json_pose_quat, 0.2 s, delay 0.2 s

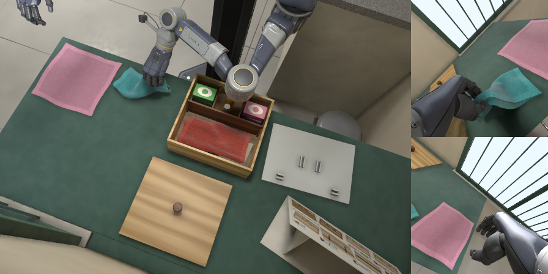R 332 -547 242, 0 0 -100, 100 -3 0, 41, tips 14 19 125, 21 75 126, 4 75 125, -13 75 122, -28 78 109. L 345 -174 97, 0 0 -100, -98 21 0, 5, tips 17 -42 122, 21 -62 126, 5 -62 125, -12 -56 121, -28 -58 109. Base. Camera 896 139 1130, -36 -6 -93, -32 94 7
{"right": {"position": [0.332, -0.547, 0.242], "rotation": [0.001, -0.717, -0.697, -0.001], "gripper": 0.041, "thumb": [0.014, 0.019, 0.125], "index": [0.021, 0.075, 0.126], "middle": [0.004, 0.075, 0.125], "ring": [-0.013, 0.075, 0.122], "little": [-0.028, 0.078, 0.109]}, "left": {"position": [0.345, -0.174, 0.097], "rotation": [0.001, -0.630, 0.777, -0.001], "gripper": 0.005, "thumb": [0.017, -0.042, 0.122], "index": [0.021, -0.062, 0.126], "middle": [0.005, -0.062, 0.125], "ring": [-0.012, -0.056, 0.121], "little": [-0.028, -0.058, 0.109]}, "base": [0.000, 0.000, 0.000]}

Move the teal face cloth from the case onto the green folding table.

{"right": {"thumb": [0.015, 0.019, 0.125], "ring": [-0.013, 0.075, 0.121], "little": [-0.028, 0.077, 0.109]}, "left": {"position": [0.344, -0.142, 0.065], "rotation": [0.001, -0.606, 0.795, 0.003], "gripper": 0.000, "thumb": [0.017, -0.056, 0.117], "index": [0.021, -0.049, 0.121], "middle": [0.005, -0.055, 0.122], "ring": [-0.012, -0.056, 0.122], "little": [-0.028, -0.059, 0.109]}}
